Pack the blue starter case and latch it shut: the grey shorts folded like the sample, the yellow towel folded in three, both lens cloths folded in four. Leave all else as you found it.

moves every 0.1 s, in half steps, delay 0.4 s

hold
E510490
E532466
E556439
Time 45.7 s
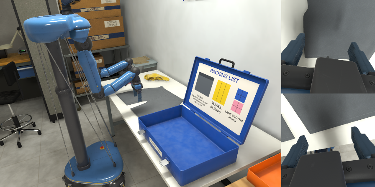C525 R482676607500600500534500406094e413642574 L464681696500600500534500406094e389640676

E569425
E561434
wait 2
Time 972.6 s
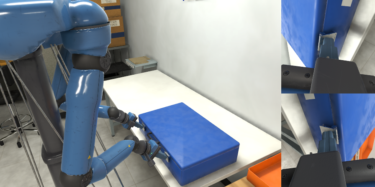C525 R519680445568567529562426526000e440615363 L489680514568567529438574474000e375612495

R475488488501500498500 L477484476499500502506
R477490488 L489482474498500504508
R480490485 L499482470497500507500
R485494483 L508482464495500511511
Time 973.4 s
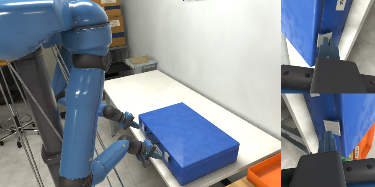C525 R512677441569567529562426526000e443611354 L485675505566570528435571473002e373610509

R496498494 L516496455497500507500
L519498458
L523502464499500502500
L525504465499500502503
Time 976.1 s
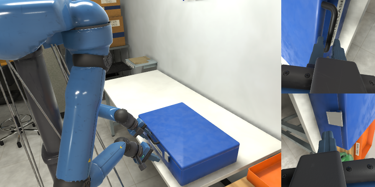C525 R509676437568567529562426526000e443608349 L500676482557579524428562469021e398620508

L504506502
hold
hold
L500500500500500500496
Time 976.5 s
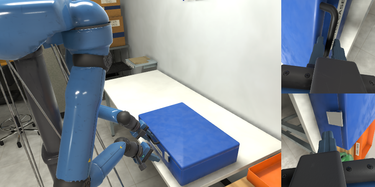C525 R509676437568567529562426526000e443608350 L502680483557579524428562469021e399621507

hold
L500500500500500500496
L500500500500500500496
hold
hold
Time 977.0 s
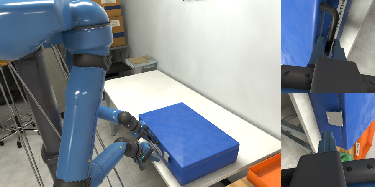C525 R509676437569567529562426526000e443608350 L502680483557579524428562469021e400621506

hold
L500498500500500500497
hold
L500500500500500500497
L500500500500500500497
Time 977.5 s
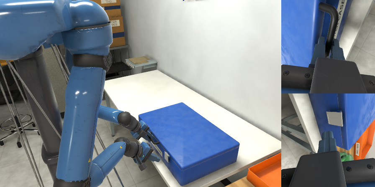C525 R509676437568567529562426526000e443608350 L502681483557579524428562469013e400621506

L500500500502502501497
L500498500
hold
L500496500
L500492500
L500492500
L500490500
L500488500
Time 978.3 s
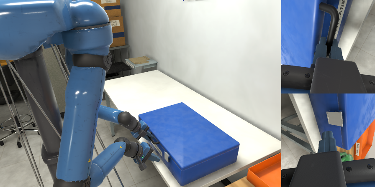C525 R509676437568567529562426526000e443608350 L503680483557579524428562469012e400621506

L500488500
hold
L498492499
hold
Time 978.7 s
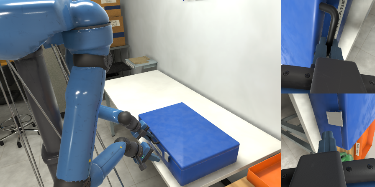C525 R509676437568567529562426526000e443609349 L503680483556579524427561469012e400621506

hold
L498496499
L498500499
L498502499
L500500500500500500509
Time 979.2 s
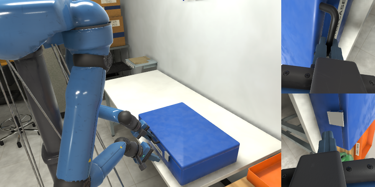C525 R509676437568567529562426526000e443608349 L503680483556579524427561468012e400621506

L500500500
hold
hold
hold
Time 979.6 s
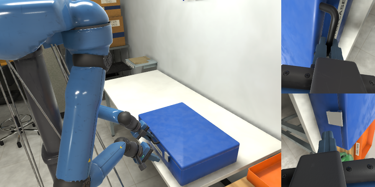C525 R509676437569567529562426526000e443608350 L503680483557579524428561468012e400621506

hold
hold
hold
hold
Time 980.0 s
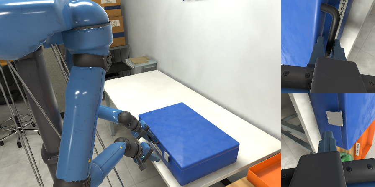C525 R509676437568567529562426526000e443608350 L503680483557579524428561468021e400621506

hold
R502496496 L494494498
R505490493500500500510 L489488495
R507480488500500500508 L480478492502502501500
R509474484500500500512 L474468489502502501503
R511470483 L478464491
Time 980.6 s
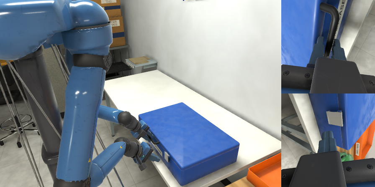C525 R509676436569567529562426526000e442608349 L502680483557579524428561469021e399621507

R513468479497500501516 L483464495500500500505
R513470479496500505500 L487464501499500502500
R512470481497500507507 L491466507499500502503
R512470481497500507500 L490466515499500502500
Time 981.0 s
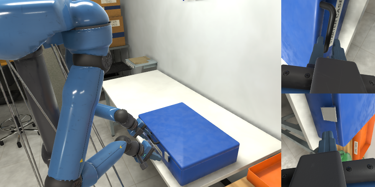C525 R511671433568567529562426526000e434606350 L497674481557579524427561470024e397620510

R512472481497500507504 L488466519500500504503
R509472482498500506500 L486468524
R509472482498500506504 L484468530499500502503
R509474482497500507500 L482468534499500502500
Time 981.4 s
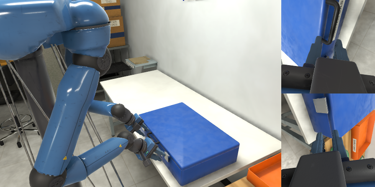C525 R514664429565571527565429528020e422605357 L495666482556580523426560469029e394619512

R511474483497500507505 L481470537498498504503
R511476483497500507500 L480472544
R509476484497500507504 L478474549499500502503
R509476484497500507500 L476474553499500502500
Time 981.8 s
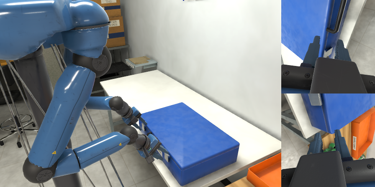C525 R516658425562574526568433529028e415604364 L492659488554581523425559469035e390618512

R509478484497500507504 L475474557499500502503
R509480484497500507500 L473476562499500502500
R508480486497500507504 L471478566499500502503
R507482488498500506500 L472482569501500503500
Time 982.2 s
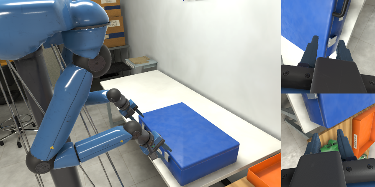C525 R518653422558578524572438531037e411606374 L487653498552582522424557468041e381615509

R506484490498500506504 L472484569501500503500
R506486490497500507500 L473486567499500502500
R506488491498500506500 L474488563499498502503
R503492493498500504500 L480492548501498503500
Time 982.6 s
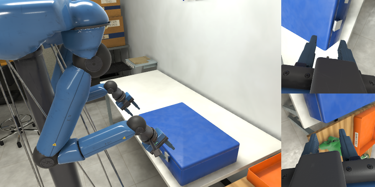C525 R520648418553582523575442532045e412609383 L479648514551584521423555468047e372610488

R502496496498500504500 L489496528501500503500
R500498500 L495498513
R500498500
L497500501
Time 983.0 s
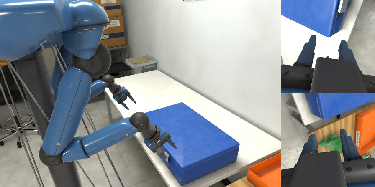C525 R521646416550584521577446533049e415611386 L474645526550584521422554467050e378610472

hold
hold
hold
hold
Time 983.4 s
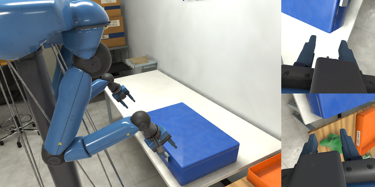C525 R521645416549585521578447533049e416612387 L473645528549585521422553468050e382611468

hold
hold
hold
hold
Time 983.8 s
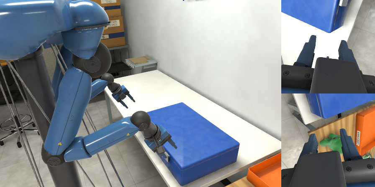C525 R521645416549585521578447533049e416612387 L473645528549585521422553468050e382611468

hold
hold
hold
hold
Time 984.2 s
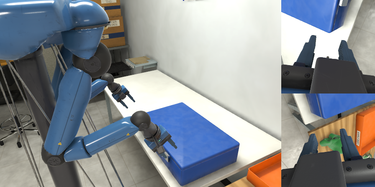C525 R521645416549585521578447533049e416612387 L473645528549585521422553468050e382611468

done
